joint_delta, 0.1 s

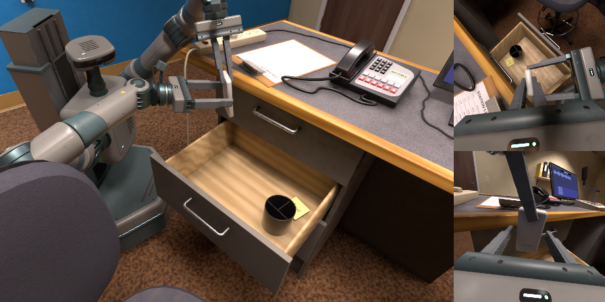R joints -20 129 62 132 59 -45 85, 563 -145 401, 91 40 -14, 40 -91 -1, 88. L joints 136 -8 -72 36 112 -106 -10, 567 -143 453, 25 -32 -91, -92 -38 -11, 15. Torso joints 180. Camera 646 -923 908, -6 72 -69, 99 12 5

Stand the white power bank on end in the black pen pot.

R500500500501497499500506 L501500500499500500501485
